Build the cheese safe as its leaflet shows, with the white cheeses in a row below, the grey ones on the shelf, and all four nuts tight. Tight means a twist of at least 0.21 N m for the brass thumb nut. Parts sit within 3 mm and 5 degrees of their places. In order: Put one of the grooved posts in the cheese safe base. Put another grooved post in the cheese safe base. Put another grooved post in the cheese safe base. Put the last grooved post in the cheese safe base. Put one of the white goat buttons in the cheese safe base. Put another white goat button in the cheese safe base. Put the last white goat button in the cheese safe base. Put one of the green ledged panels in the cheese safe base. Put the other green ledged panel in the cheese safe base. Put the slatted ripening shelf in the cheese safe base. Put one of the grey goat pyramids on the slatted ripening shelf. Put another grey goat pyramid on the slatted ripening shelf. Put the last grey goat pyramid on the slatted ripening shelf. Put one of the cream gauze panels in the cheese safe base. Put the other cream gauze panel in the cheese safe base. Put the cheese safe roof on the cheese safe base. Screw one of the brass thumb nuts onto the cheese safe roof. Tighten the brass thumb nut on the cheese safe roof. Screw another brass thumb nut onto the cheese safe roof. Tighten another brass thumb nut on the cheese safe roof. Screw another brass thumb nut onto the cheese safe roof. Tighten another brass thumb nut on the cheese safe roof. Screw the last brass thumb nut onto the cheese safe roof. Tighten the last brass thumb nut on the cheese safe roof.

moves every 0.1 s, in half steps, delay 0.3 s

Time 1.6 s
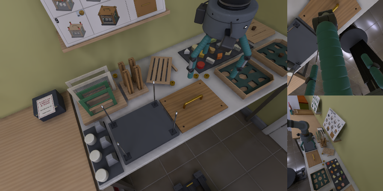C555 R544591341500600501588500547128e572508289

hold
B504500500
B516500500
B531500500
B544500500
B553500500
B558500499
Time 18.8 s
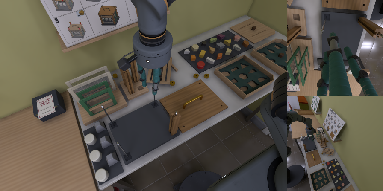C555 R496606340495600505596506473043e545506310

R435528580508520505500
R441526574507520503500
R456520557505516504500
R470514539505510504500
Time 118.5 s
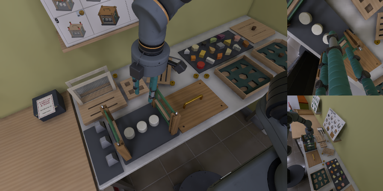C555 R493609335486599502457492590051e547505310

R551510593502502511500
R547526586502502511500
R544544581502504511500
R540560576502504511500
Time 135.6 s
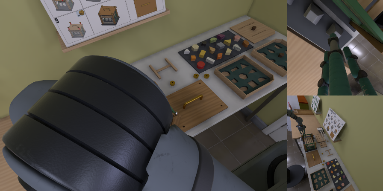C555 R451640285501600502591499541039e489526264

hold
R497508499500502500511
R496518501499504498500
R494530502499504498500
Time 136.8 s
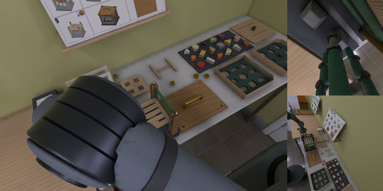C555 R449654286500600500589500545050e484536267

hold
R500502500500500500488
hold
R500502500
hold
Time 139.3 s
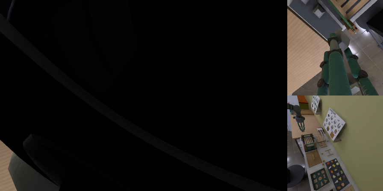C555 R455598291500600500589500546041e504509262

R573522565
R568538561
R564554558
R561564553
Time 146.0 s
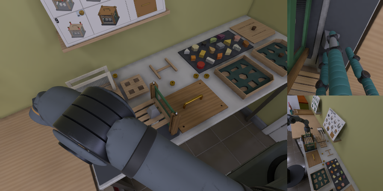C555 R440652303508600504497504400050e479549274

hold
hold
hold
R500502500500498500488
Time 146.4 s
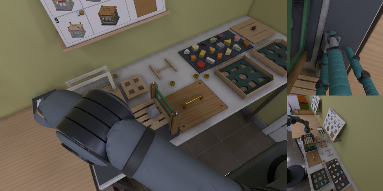C555 R440655303507600504497504400050e479551275

hold
R500502500
R500502500
hold
R500500500
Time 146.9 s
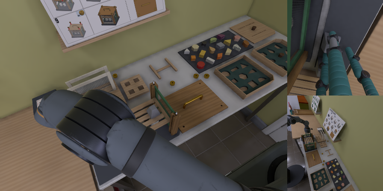C555 R440655303507600504497504400047e479551275

R500494500500500500496
R500486500
R500468500500488500500
R500450500500470500500
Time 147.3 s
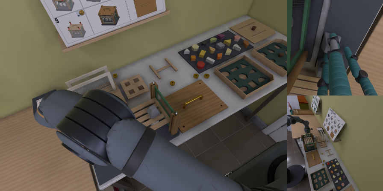C555 R440655303507600504497504400041e479551275

R500426500500444500500
R500408500499424498500
R500396500499410498500
R500392500499404498500e531432485
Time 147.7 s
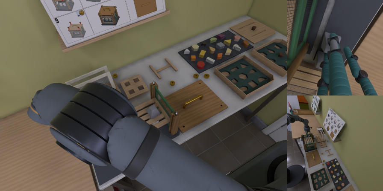C555 R440647303506600505513504401041e480546274

R498390501499400498500
R501392502499400498500
R513406506499402498500
R529424512499402498500
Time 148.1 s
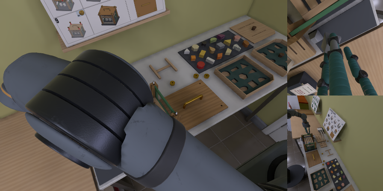C555 R440624303501600508573505431041e486530270

R557450518497402499500
R580474524497400499500
R596490530498400501500
R602500532499402498500
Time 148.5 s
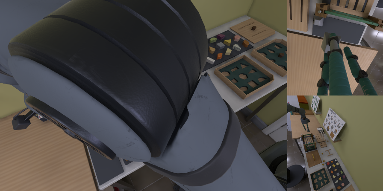C555 R444606305496600508600505499041e495517270

R591516529499402498500
R572532522499402498500e527494527
R548556514499404498500
R524570504501412497500
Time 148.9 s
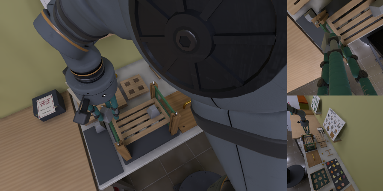C555 R465604311491600503574505567041e510506272

R508564502502434499500
R501546502500458500500
R502522499500480500500
hold
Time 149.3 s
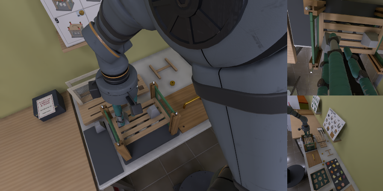C555 R474616313492600497517504598041e512507279

hold
R500498500500500500500
hold
R500500500
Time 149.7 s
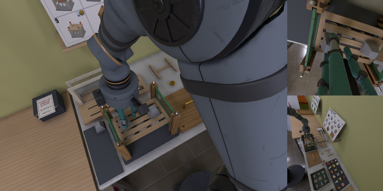C555 R474621313492600496503504600041e510509283

R500508500
R500514500501500502500
R503522501
R503526501501500502500
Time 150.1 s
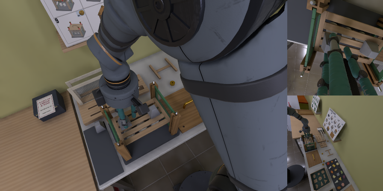C555 R474621313493600496503504600041e510509283

R502526499
R500520500501500502500
R500512500
R502506499
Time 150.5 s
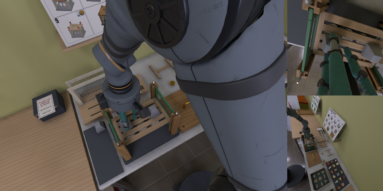C555 R474626313492600497503504600041e509511284

R500504500
R500502500
hold
hold
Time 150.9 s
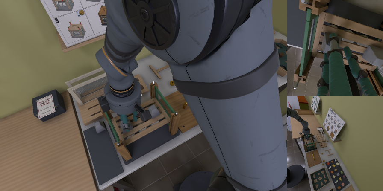C555 R474628313491600497503503600041e508512285

R500502500500500500515
R500502500500500500507
hold
hold
R500496500
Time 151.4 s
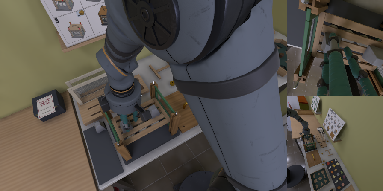C555 R474628313491600497503503600045e508512285

R500490500
R499476503500504500500
R495456503501512497500
R484438505501526497500
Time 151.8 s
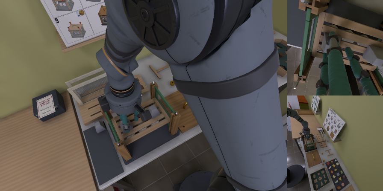C555 R474628313491600497503503600048e508512285

R471424507501546494500
R454428506500560493500
R437442505500570493500
R421462504498574494500
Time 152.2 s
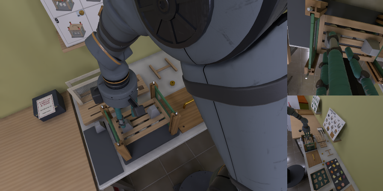C555 R472617314492600499518503598048e510509282

R408482502498576494500
R408504502498570494500
R414526504499558496500
R431548507499540498500
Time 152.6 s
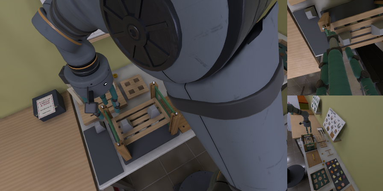C555 R458606315497600501564502577048e505510280

R449570509498522501500
R461586513
R467594515501502502500e463566517
R469596515e467570515
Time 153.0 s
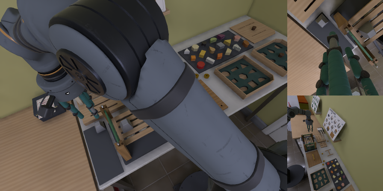C555 R441613316501600500588499548048e490523285

R471594514
R475578514
R483556511
R492532505
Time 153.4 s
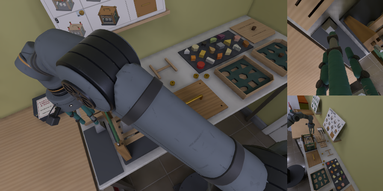C555 R435632319501600500589499545048e482537289

R496514501
hold
hold
hold
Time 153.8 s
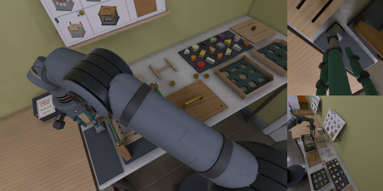C555 R432642321501600500589499545048e478547292

R498508501498500501505
R498516501
R497530502501498502500
R496540501501498502497
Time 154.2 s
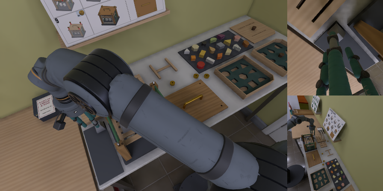C555 R431643321500600500589500546048e478547292

R499542498
R498536501
R500524500
R500514500
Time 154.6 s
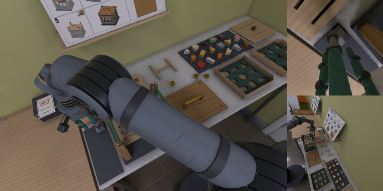C555 R431650321500600500589500546050e477551293

R500506500
hold
hold
hold
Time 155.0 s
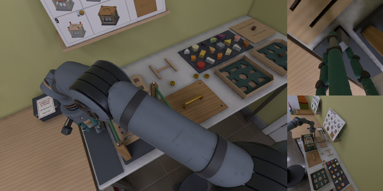C555 R431654321499600500589501546050e476554293

R500500500500500500488
R500502500
hold
R498502501
hold
R500500500
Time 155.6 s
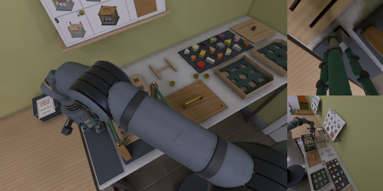C555 R431655321499600500589501546044e476554293

R500494500
R500486500500502500500
R500470500500506500500
R502454499500510500500
